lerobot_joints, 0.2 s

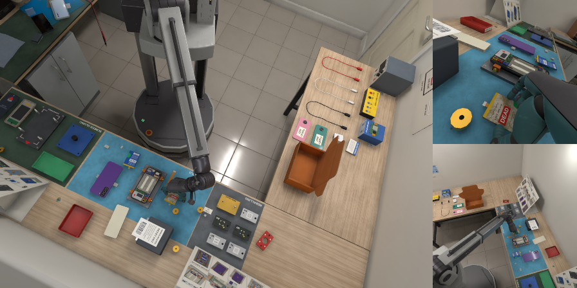R joints -16 71 272 -40 -85 143, 769 60 6, 31 -12 -94, -37 -93 0, 26, tips 16 17 108, 15 82 111, 7 33 70, -7 29 64, -18 31 57. Torso joints 710. Base. Camera 1043 123 1272, -40 10 -91, 0 99 11
{"j1.pos": -15.6, "j2.pos": 71.4, "j3.pos": 272.1, "j4.pos": -39.7, "j5.pos": -84.7, "j6.pos": 142.6, "grip.pos": 28, "thumb_x.pos": 15.5, "thumb_y.pos": 16.6, "thumb_z.pos": 108.1, "index_x.pos": 15.2, "index_y.pos": 82.1, "index_z.pos": 110.7, "middle_x.pos": 7.1, "middle_y.pos": 32.7, "middle_z.pos": 69.9, "ring_x.pos": -7.4, "ring_y.pos": 29.2, "ring_z.pos": 64.0, "little_x.pos": -17.9, "little_y.pos": 30.6, "little_z.pos": 57.0, "t1.pos": 710.1, "forward.pos": 0.0, "left.pos": 0.0, "turn_left.pos": 0.0}

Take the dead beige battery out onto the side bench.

{"j1.pos": -15.3, "j2.pos": 72.9, "j3.pos": 262.1, "j4.pos": -39.4, "j5.pos": -85.4, "j6.pos": 141.6, "grip.pos": 29, "thumb_x.pos": 15.6, "thumb_y.pos": 17.3, "thumb_z.pos": 108.0, "index_x.pos": 14.7, "index_y.pos": 85.6, "index_z.pos": 111.5, "middle_x.pos": 7.1, "middle_y.pos": 32.8, "middle_z.pos": 70.4, "ring_x.pos": -7.5, "ring_y.pos": 29.4, "ring_z.pos": 63.8, "little_x.pos": -17.5, "little_y.pos": 30.8, "little_z.pos": 57.3, "t1.pos": 710.1, "forward.pos": 0.1, "left.pos": -0.2, "turn_left.pos": 0.0}
